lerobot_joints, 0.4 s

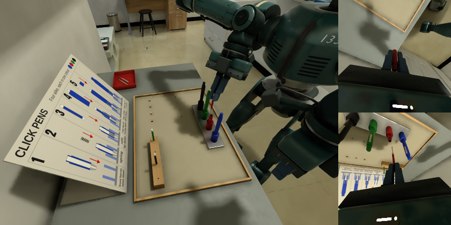R joints 115 29 -95 117 -94 79 -102, 434 -40 191, 44 11 -89, -22 98 1, 5. L joints 105 42 -88 91 102 -102 135, 486 210 199, 1 0 -100, -99 10 -1, 14. Torso joints 258. Base. Camera 737 210 503, -34 -61 -72, -85 52 -3
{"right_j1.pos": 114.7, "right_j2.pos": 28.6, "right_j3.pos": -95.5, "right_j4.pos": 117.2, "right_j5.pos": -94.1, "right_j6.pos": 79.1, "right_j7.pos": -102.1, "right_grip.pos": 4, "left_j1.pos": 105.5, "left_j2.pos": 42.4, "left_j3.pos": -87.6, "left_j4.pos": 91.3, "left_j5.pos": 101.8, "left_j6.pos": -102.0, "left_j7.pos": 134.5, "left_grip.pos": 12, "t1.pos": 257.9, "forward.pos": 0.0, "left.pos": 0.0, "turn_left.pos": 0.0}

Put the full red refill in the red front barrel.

{"right_j1.pos": 115.2, "right_j2.pos": 29.5, "right_j3.pos": -94.8, "right_j4.pos": 119.9, "right_j5.pos": -93.3, "right_j6.pos": 79.8, "right_j7.pos": -100.4, "right_grip.pos": 0, "left_j1.pos": 105.5, "left_j2.pos": 42.4, "left_j3.pos": -87.7, "left_j4.pos": 91.3, "left_j5.pos": 101.7, "left_j6.pos": -102.1, "left_j7.pos": 134.6, "left_grip.pos": 7, "t1.pos": 257.9, "forward.pos": 0.0, "left.pos": 0.0, "turn_left.pos": 0.0}
